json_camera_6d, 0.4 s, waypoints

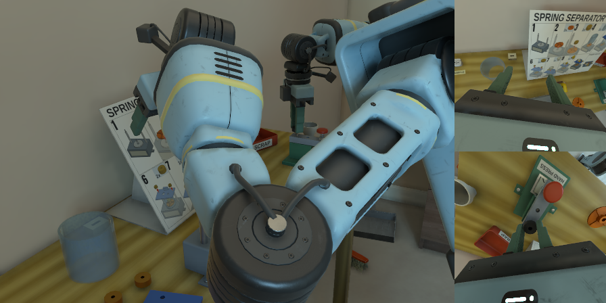R 189 -69 1146, 4 92 39, 19 37 -91, 26. L -118 -51 718, -41 45 80, 78 -28 56, 70. Base. Camera 493, -4 -92 -39
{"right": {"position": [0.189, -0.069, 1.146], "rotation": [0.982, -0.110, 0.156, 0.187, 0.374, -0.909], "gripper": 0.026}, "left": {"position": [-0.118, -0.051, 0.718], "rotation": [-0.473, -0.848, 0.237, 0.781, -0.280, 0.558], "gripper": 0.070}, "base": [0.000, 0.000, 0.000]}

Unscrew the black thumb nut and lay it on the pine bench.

{"right": {"position": [0.188, -0.087, 1.138], "rotation": [0.999, -0.031, -0.027, -0.013, 0.389, -0.921], "gripper": 0.021}, "left": {"position": [-0.118, -0.051, 0.718], "rotation": [-0.473, -0.848, 0.237, 0.781, -0.280, 0.558], "gripper": 0.070}, "base": [0.000, 0.000, 0.001]}
